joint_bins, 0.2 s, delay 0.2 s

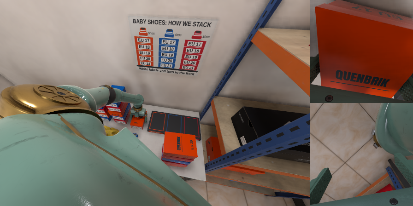R joints -10 19 -46 35 22 -15 35, 26 -310 561, 0 0 -100, 1 100 0, 110. L joints 40 44 -85 44 113 -63 -140, 333 441 744, -20 -13 -97, 50 -87 1, 110. Torso joints 473. Base. Head 41 50. Camera 86 50 1506, 48 42 -77, 65 -76 0

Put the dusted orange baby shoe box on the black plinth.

128 128 128 128 129 128 128 255 137 152 125 173 120 120 157 254 128 128 128 128 128 128
